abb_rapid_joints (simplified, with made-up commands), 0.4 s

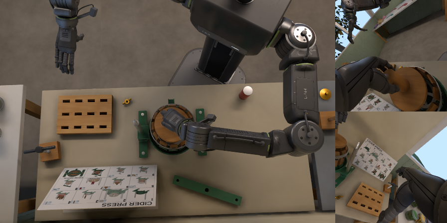R joints 141 98 -118 117 94 -71 1, 433 -400 1140, 10 4 -99, 94 34 10, 81, tips 13 -31 89, 18 110 90, 3 111 91, -10 111 88, -26 106 69. L joints 95 31 -91 98 118 -62 -41, 453 -7 1064, 0 1 -100, 22 97 1, 36, tips 11 -19 106, 22 -66 106, 2 -69 105, -9 -34 55, -18 -33 50. Torso joints 748. Base. Camera 619 60 2048, -18 -10 -98, -50 87 0
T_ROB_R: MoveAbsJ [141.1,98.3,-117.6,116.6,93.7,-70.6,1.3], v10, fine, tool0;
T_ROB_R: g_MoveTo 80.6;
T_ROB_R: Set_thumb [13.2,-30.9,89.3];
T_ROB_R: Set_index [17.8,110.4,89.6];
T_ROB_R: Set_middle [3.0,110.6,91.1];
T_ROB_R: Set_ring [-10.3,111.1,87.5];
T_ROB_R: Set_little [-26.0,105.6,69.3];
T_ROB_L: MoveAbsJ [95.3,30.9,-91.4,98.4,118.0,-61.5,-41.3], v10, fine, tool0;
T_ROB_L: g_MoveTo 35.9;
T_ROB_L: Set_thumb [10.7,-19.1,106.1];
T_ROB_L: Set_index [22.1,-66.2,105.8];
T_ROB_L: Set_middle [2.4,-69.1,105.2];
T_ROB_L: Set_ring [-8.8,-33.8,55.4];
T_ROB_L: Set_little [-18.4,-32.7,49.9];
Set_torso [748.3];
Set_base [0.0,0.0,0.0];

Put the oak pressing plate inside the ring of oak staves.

T_ROB_R: MoveAbsJ [141.1,98.3,-117.5,116.7,93.7,-70.6,1.3], v10, fine, tool0;
T_ROB_R: Set_thumb [13.2,-31.1,89.2];
T_ROB_R: Set_index [18.1,110.0,90.2];
T_ROB_R: Set_middle [3.4,110.0,90.7];
T_ROB_R: Set_ring [-10.3,111.0,87.6];
T_ROB_R: Set_little [-26.0,105.8,69.2];
T_ROB_L: MoveAbsJ [94.6,31.0,-91.6,98.7,117.3,-60.6,-41.4], v20, fine, tool0;
T_ROB_L: g_MoveTo 21.1;
T_ROB_L: Set_thumb [12.1,-41.3,100.6];
T_ROB_L: Set_index [20.4,-57.2,104.6];
T_ROB_L: Set_middle [2.6,-57.5,102.8];
T_ROB_L: Set_ring [-8.8,-33.9,55.3];
T_ROB_L: Set_little [-18.2,-32.7,49.7];
Set_base [0.0,0.1,0.0];
